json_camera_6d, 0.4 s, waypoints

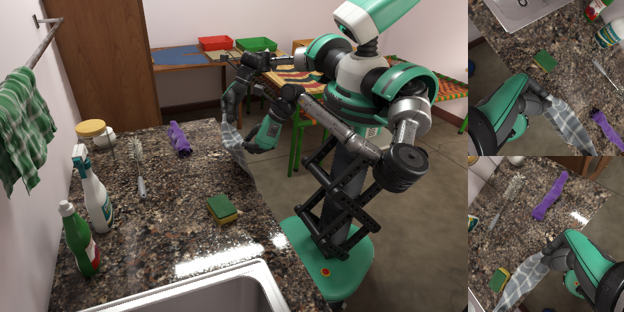R -25 -141 1095, -8 95 -29, -56 20 80, 0, tips 14 42 124, 22 48 125, 3 48 126, -13 47 121, -28 49 109. L 36 -40 951, -55 20 81, 9 -95 29, 0, tips 15 -43 124, 22 -50 126, 7 -48 125, -13 -47 121, -27 -49 110. Base. Camera 826, -1 -82 -57
{"right": {"position": [-0.025, -0.141, 1.095], "rotation": [-0.823, -0.225, -0.521, -0.562, 0.196, 0.803], "gripper": 0.000, "thumb": [0.014, 0.042, 0.124], "index": [0.022, 0.048, 0.125], "middle": [0.003, 0.048, 0.126], "ring": [-0.013, 0.047, 0.121], "little": [-0.028, 0.049, 0.109]}, "left": {"position": [0.036, -0.040, 0.951], "rotation": [-0.832, -0.229, -0.505, 0.086, -0.953, 0.291], "gripper": 0.000, "thumb": [0.015, -0.043, 0.124], "index": [0.022, -0.050, 0.126], "middle": [0.007, -0.048, 0.125], "ring": [-0.013, -0.047, 0.121], "little": [-0.027, -0.049, 0.110]}, "base": [0.000, 0.000, 0.000]}

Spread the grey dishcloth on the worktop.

{"right": {"position": [-0.059, -0.116, 1.097], "rotation": [-0.833, -0.214, -0.511, -0.549, 0.196, 0.813], "gripper": 0.000, "thumb": [0.020, 0.081, 0.102], "index": [0.018, 0.026, 0.113], "middle": [0.006, 0.036, 0.119], "ring": [-0.013, 0.048, 0.121], "little": [-0.028, 0.050, 0.109]}, "left": {"position": [0.002, -0.016, 0.953], "rotation": [-0.837, -0.218, -0.501, 0.078, -0.955, 0.285], "gripper": 0.000, "thumb": [0.021, -0.080, 0.102], "index": [0.018, -0.027, 0.114], "middle": [0.005, -0.039, 0.120], "ring": [-0.013, -0.048, 0.121], "little": [-0.027, -0.049, 0.110]}, "base": [0.000, 0.000, 0.000]}
